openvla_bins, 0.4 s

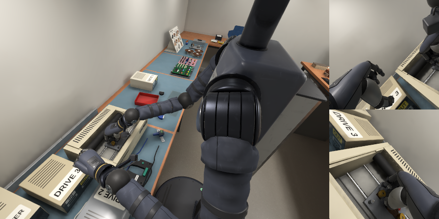R -281 180 848, -10 77 63, -99 -8 -6, 1, tips 7 36 124, 23 60 126, 7 45 69, -10 41 62, -21 40 56. L -309 212 616, -59 43 68, 59 81 0, 40, tips 15 -9 124, 15 -84 126, 6 -44 74, -10 -40 66, -22 -39 60. Base. Camera 764, 10 -77 -63

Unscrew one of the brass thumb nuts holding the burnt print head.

128 128 128 128 128 128 0 118 111 133 135 143 135 128 128 128 128 128 128 128 128 128 128 128 128 128 128 128 104 128 128 128 128 128 128 128 128 128 128 128 128 128 128 128 128 128 128
